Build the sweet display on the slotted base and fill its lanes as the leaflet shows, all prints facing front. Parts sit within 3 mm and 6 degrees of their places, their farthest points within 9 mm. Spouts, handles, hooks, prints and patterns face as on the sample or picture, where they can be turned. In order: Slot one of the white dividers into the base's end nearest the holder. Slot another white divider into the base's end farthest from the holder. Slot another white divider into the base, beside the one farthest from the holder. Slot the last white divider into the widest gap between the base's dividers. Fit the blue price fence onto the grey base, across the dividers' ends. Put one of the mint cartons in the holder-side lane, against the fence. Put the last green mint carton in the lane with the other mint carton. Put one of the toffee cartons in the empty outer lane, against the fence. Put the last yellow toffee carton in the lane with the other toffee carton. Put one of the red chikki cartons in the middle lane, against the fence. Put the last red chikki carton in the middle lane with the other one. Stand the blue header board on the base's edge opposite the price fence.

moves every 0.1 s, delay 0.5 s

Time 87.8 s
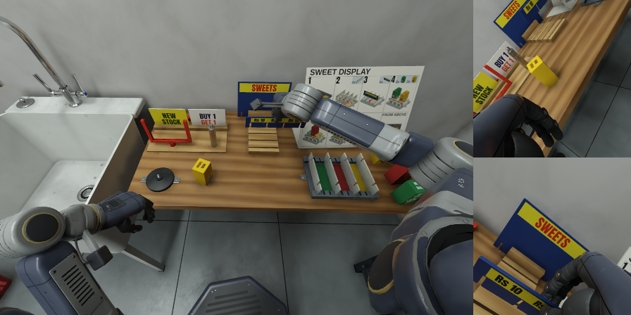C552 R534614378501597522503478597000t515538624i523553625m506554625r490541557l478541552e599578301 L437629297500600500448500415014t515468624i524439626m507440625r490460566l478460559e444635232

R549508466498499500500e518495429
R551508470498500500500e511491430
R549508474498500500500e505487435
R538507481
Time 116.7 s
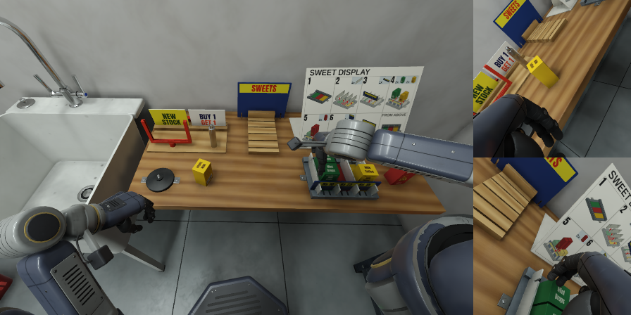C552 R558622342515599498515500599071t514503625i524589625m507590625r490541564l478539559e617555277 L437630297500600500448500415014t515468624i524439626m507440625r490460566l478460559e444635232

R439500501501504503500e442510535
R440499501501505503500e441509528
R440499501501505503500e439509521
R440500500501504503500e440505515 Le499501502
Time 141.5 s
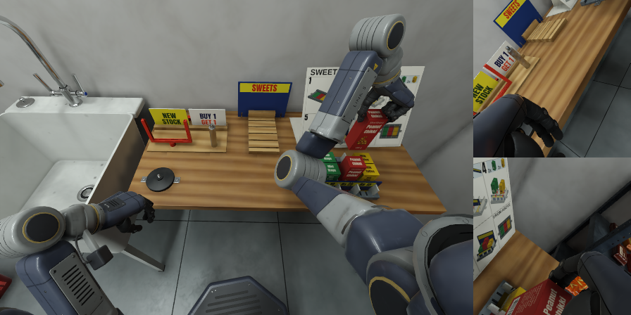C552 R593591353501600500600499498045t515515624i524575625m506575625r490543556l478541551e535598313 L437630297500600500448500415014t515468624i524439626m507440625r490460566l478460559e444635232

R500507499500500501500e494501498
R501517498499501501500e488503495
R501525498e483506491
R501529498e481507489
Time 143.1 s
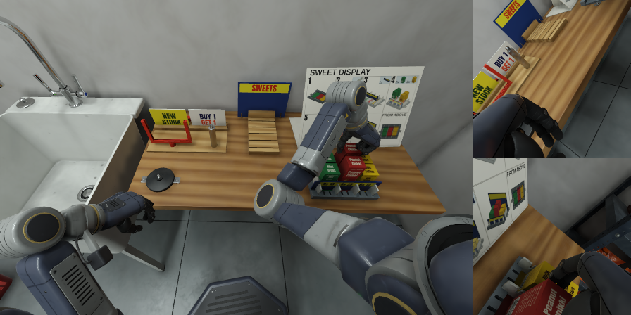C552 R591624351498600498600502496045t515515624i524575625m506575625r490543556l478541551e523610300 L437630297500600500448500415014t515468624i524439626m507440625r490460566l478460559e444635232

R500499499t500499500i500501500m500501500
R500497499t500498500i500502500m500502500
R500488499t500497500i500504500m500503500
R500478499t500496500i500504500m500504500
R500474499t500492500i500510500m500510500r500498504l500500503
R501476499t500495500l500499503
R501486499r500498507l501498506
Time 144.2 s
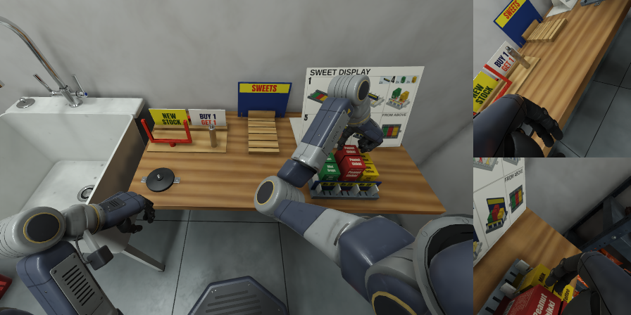C552 R591617351498600498600502496057t515508625i524581626m506581625r490543556l478541551e523608302 L437630297500600500448500415014t515468624i524439626m507440625r490460566l478460559e444635232

Rr500500502
R500500499r500500502l501500501
hold
R501500499l501500501
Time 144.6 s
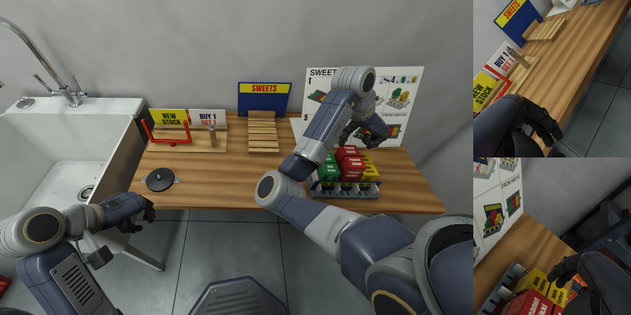C552 R591614351498600498600502496066t515506625i524587626m506587625r490541562l478540556e524606304 L437630297500600500448500415014t515468624i524439626m507440625r490460566l478460559e444635232

Rr500499501
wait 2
R495496505500497499500t500508500i500492500m500492501
R489491512500492499500t500511500i500489500m500488501
R481486521500487499500t500511500i500489500m500488500
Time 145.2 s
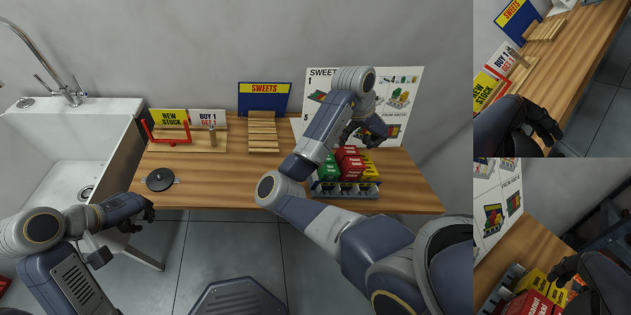C552 R591614351498600498600502496065t515506625i524587626m506587625r490541565l479539559e524606304 L437630297500600500448500415014t515468624i524439626m507440625r490460566l478460559e444635232

R474482529501482499500t500510500i500488500m500487500e489488505
R469480534501479498500t500510500i500487500m500487500e488485506
R466479537501477498500t500510500i500487500m500488500
R466479539501476499500t500511500i500493500m500494500
R466481539502476499500t500502499i499497499m500498499
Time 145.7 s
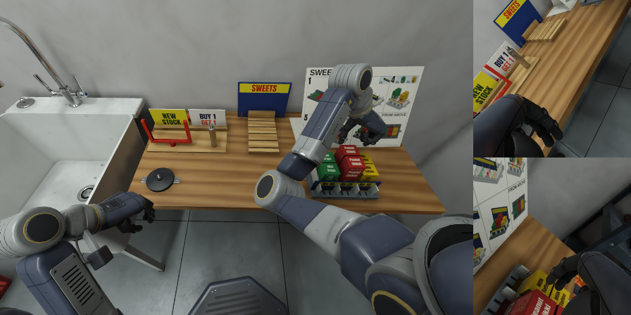C552 R589612354499600498600501502053t515512625i524580626m506580626r490540566l479539559e523605304 L437630297500600500448500415014t515468624i524439626m507440625r490460566l478460559e444635232

R465485540502475499500t500506498i499495498m500495498r500501498l500500499
R464488540502475499500t500500499i500499500m500499500r500501500l500499500
R465491541502475499500t500505500i500498500m500498500r500500499
R465495541503474499500t501507499i500497500m500498499r500500498l500500498
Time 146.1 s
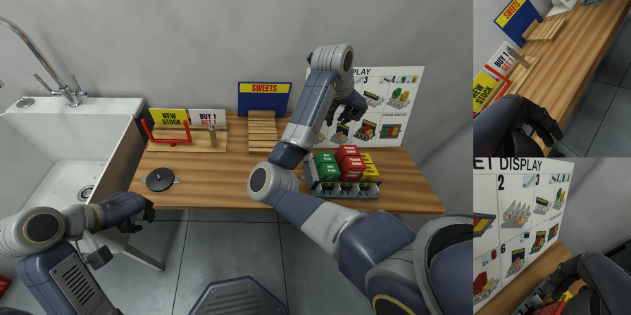C552 R576604369502600499595498533025t515525625i524565626m506564626r490540566l479539559e519599307 L437630297500600500448500415014t515468624i524439626m507440625r490460566l478460559e444635232

R464500541503474500500t501510498i499495499m500496498r500500497l501500497e500484507
R465504541503475500500t500498500i500501500m500501500r500500501l500500501
R465506541503475500500t499496502i501504501m500503502l500500502
R466508541503475500500
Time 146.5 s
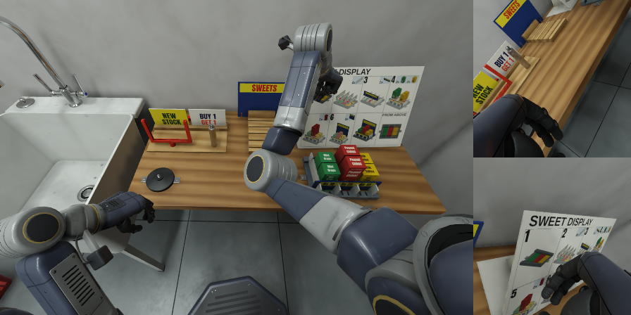C552 R560597388504600501576496565013t515531623i523559625m506559625r490541565l479539559e517592310 L437630297500600500448500415014t515468624i524439626m507440625r490460566l478460559e444635232

R469510538502477501500
R473511532502480501500
R482512521502486501500
R491512511502492501500
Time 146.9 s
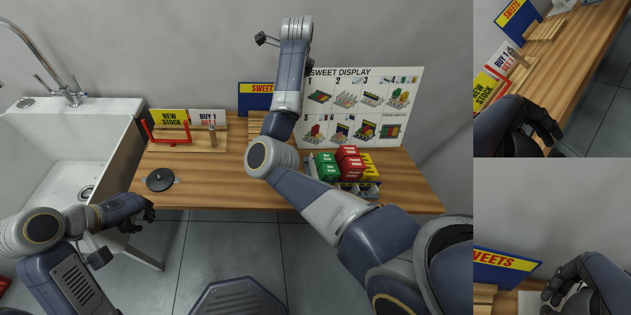C552 R544597407504600506544493589004t516538622i523556624m506557624r490540564l479539557e518585314 L437630297500600500448500415014t515468624i524439626m507440625r490460566l478460559e445635232

R497508505
hold
hold
R500499498
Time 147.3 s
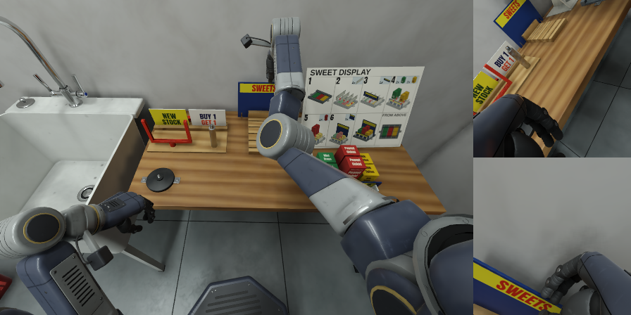C552 R530601424502600509511491599012t515533625i524561626m506560626r490540566l479539559e525575319 L437630296500600500448500415014t515468624i524439626m507440625r490460566l478460559e445635232

hold
hold
hold
R501499498
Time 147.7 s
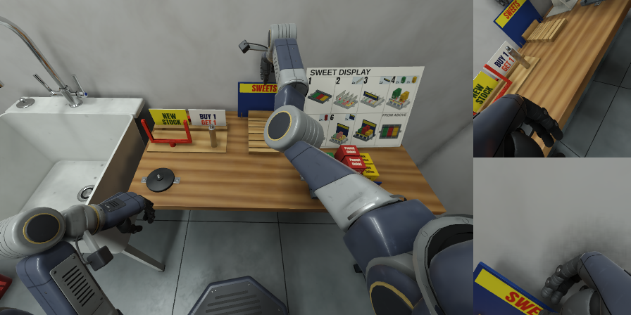C552 R527605428501599510504490599012t515533625i524561626m506560626r490540566l479539559e527573321 L437630296500600500448500415014t515468624i524439626m507440625r490460566l478460559e445635232

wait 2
R501508500
R502516503
R502518502
R501515501
R500509499
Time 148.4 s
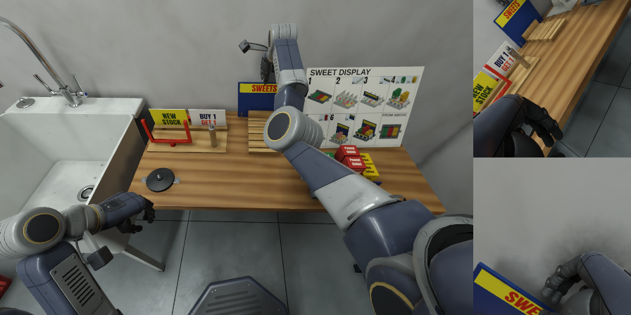C552 R527605428500599510504490599012t515533625i524561626m506560626r490540566l479539559e527573320 L437630296500600500448500415014t515468624i524439626m507440625r490460566l478460559e445635232

R501502498
hold
hold
R500500499t500507500i500494500m500494500
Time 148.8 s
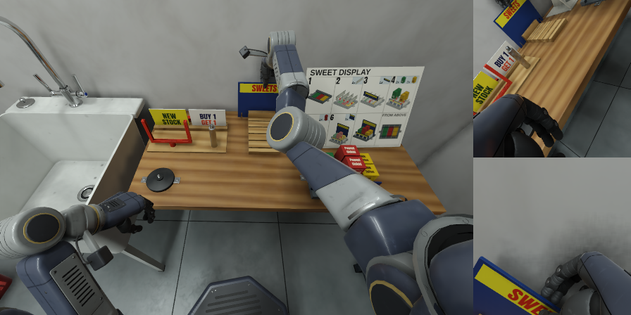C552 R528610429500599510504490599012t515533625i524561626m506560626r490540566l479539559e529574321 L437630296500600500448500415014t515468624i524439626m507440625r490460566l478460559e445635232

hold
Rt500507500i499494500m500494500
Rt500505499i499495499m500496499
Rt500505498i499497499m500497498
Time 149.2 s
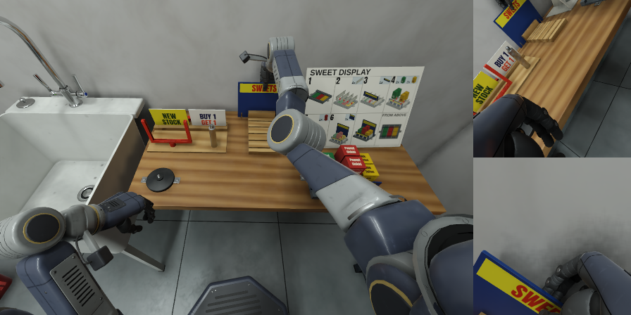C552 R528613429500599510504490599012t515533625i524561626m506560626r490540566l479539559e529575321 L437630296500600500448500415014t515468624i524439626m507440625r490460566l478460559e445635232

Rt501510496i499496498m500496497r500500497l500501498
Rt501513495i499495498m499495497l501500497
R500497498r500500497l501501497
R500488498i499494498m499494497r500500497l501501498
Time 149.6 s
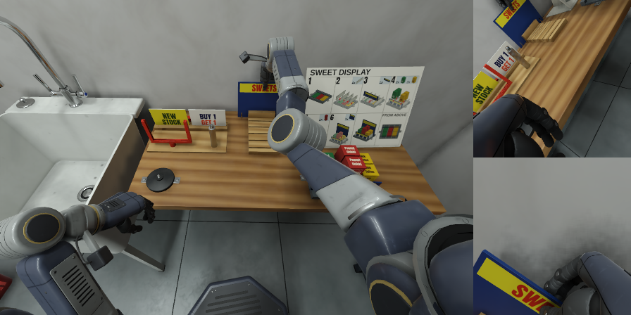C552 R528613430500599510504490599002t515538625i524555626m506555626r490540566l479539559e530575321 L437630296500600500448500415014t515468624i524439626m507440625r490460566l478460559e445635232

R500477498l500500498
R501468498r500500497l500500498
R501463495
R501467485r500500497l500501498
R501474474500499500500e476512491
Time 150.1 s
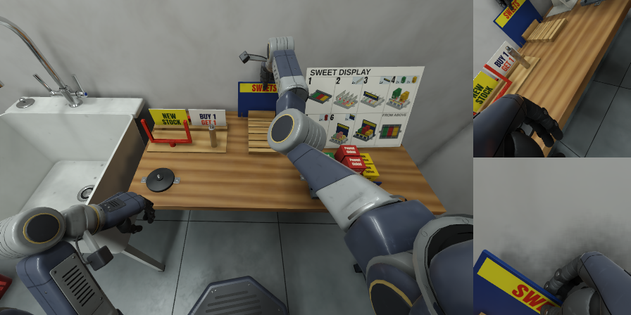C552 R528613429500599510504490599000t515540624i524555626m506555625r490540563l479540556e529575321 L437630296500600500448500415014t515468624i524439626m507440625r490460566l478460559e445635232

R501482465e472519487
R502490458m500494498r499501498l500501498e473526482
R502498452e475530479
R503501447e477531476
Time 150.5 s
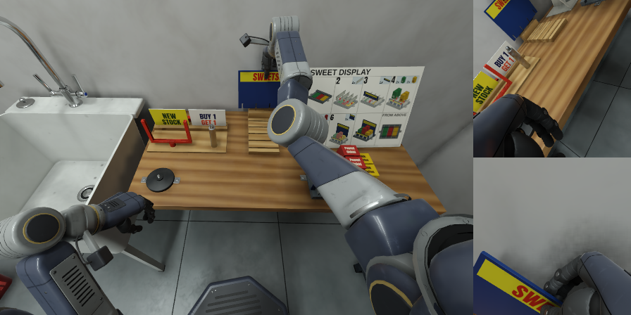C552 R528599428500599511504489599000t515540624i524554625m506555625r491540560l479540554e529570321 L437630296500600500448500415014t515468624i524439626m507440625r490460566l478460559e445635232

R504502443r500502499e481530475
R508502442e485527476
R514502444
R523503448
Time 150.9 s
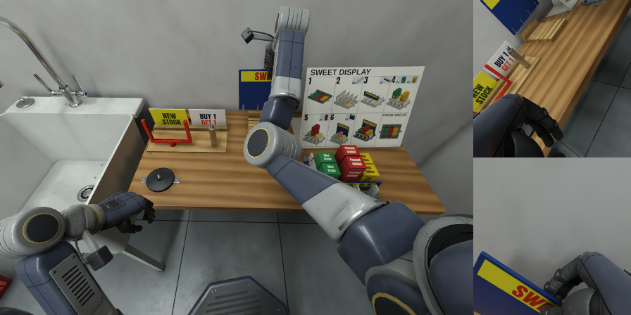C552 R528592412500599511503489599000t515540624i524554625m506554625r490541557l478541552e517579315 L437630296500600500448500415014t515468624i524439626m507440625r490460566l478460559e445635232

R532503453
R541503461498499500500
R549502470e515502510
R554502479e520497516
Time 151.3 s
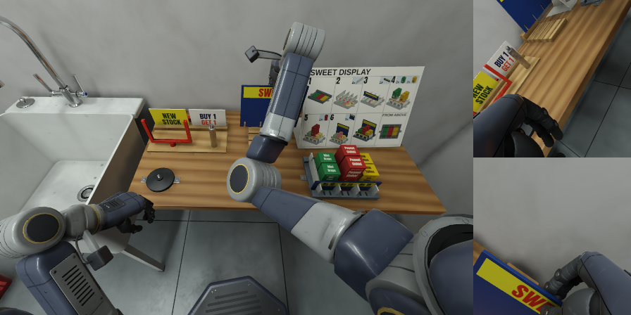C552 R530593391500599512503488599000t515540624i524554625m506554626r490542556l478542551e508593304 L437630297500600500448500415014t515468624i524439626m507440625r490460566l478460559e445635232

R556501486e526494521
R557501490e530492523
R557501492e533492522
R555503492e535492518
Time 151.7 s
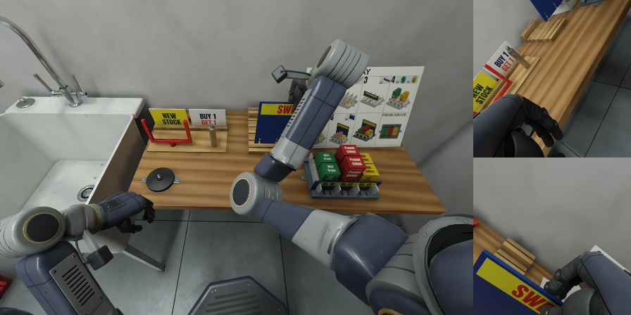C552 R543594371500599511502489599000t515540624i524554625m506554626r490543556l478542551e509600300 L437630297500600500448500415014t515468624i524439626m507440625r490460566l478460559e444635232

R551505493e533494514
R537508495
R521509497500500499500
R508506498
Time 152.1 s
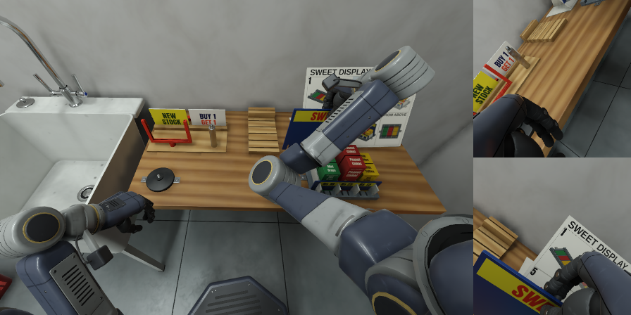C552 R570595363500599510502490599000t515540624i524554625m506554626r490543556l478542551e520598308 L437630297500600500448500415014t515468624i524439626m507440625r490460566l478460559e444635232

R501501498
hold
hold
hold
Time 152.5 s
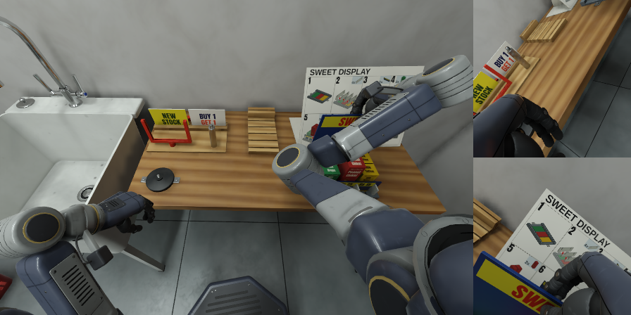C552 R589599361500600510502490600000t515540624i524554625m506554626r490543556l478542551e533596314 L437630297500600500448500415014t515468624i524439626m507440625r490460566l478460559e444635232

hold
R499499499
hold
R499498499
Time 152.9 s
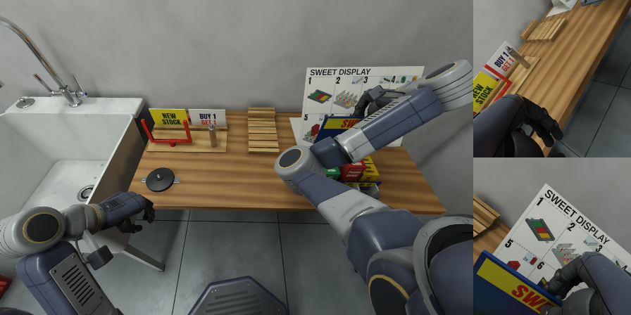C552 R590600360500600510502490600000t515540624i524554625m506554626r490543556l478542551e535597314 L437630297500600500448500415014t515468624i524439626m507440625r490460566l478460559e444635232

hold
hold
hold
R499500496501501500500
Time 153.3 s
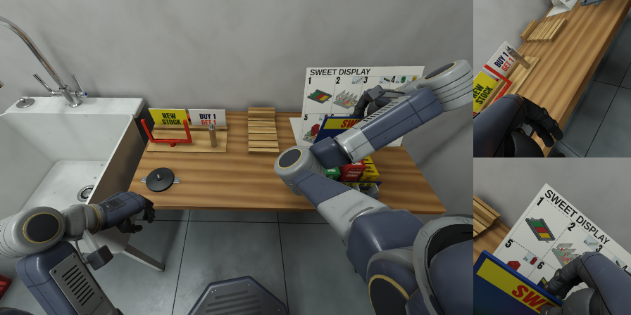C552 R590600360501600510502490600000t515540624i524554625m506554626r490543556l478542551e535597314 L437630297500600500448500415014t515468624i524439626m507440625r490460566l478460559e444635232

R499501493
R499501492501502500500
R499501493501502499500
R500500495
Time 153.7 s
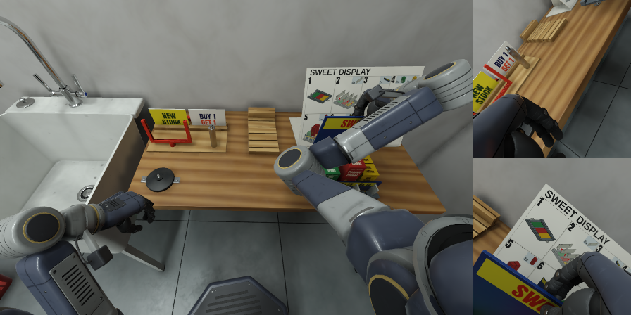C552 R590600361501600510502490600000t515540624i524554625m506554626r490543556l478542551e535597314 L437630297500600500448500415014t515468624i524439626m507440625r490460566l478460559e444635232

hold
hold
hold
R499498499501500500500
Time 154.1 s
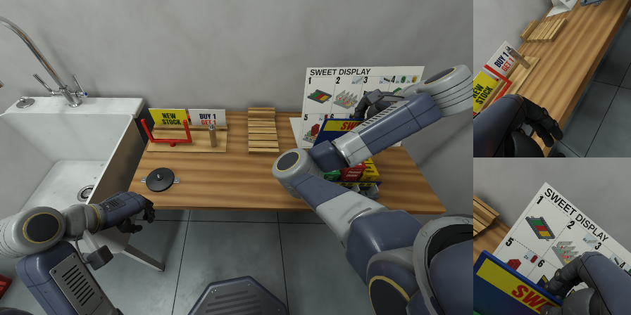C552 R590600358501599511504489599000t515540624i524554625m506554626r490543556l478542551e534598313 L437630297500600500448500415014t515468624i524439626m507440625r490460566l478460559e444635232

hold
R500499498
R500501498
R500502499
R500503499
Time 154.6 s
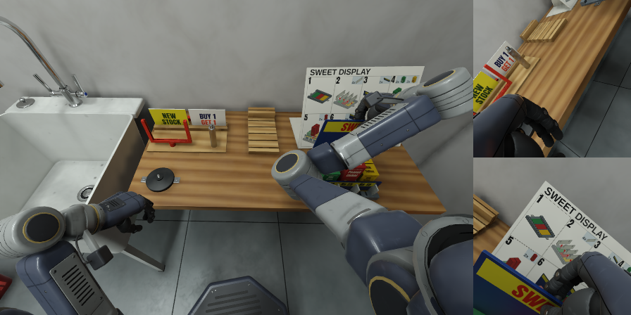C552 R590601358502599511505489599000t515540624i524554625m506554626r490543556l478542551e534599312 L437630297500600500448500415014t515468624i524439626m507440625r490460566l478460559e444635232

R500506499
R500509499
R500509499t502511496m499493496
R499508499
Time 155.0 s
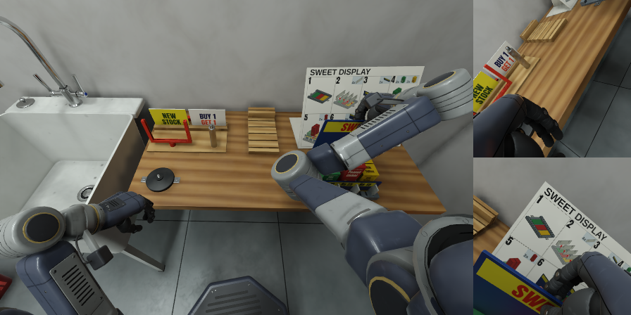C552 R590601357502599512505488599000t515540624i524554625m506554626r490543556l478542551e533599312 L437630297500600500448500415014t515468624i524439626m507440625r490460566l478460559e444635232

R499506499
R500505499
R500504499m500495497
R499505499
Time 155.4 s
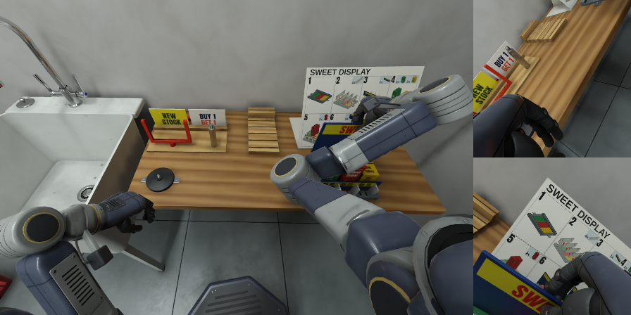C552 R590604358502599512505488599000t515540624i524554625m506554626r490543556l478542551e533601311 L437630297500600500448500415014t515468624i524439626m507440625r490460566l478460559e444635232

R500506499
R500509498e496503496
R499512499e495505495
R498514499e496507494 L500500500
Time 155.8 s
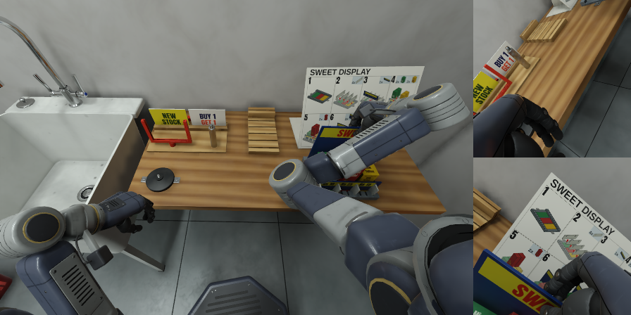C552 R590608358502599512505488599000t515539624i524554625m506554625r490543556l478542551e532603309 L437630297500600500448500415014t515468624i524439626m507440625r490460566l478460559e444635232

hold
R500506499
hold
R500504499
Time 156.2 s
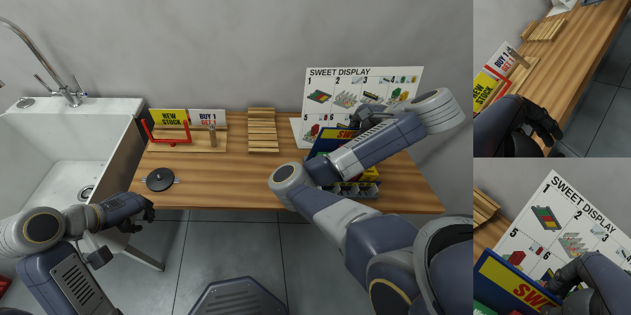C552 R590610358502599513505487599000t515540624i524554625m506554625r490543556l478542551e531605308 L437630297500600500448500415014t515468624i524439626m507440625r490460566l478460559e444635232

R499502499
R498497499
R498492499
R498491499500499499500
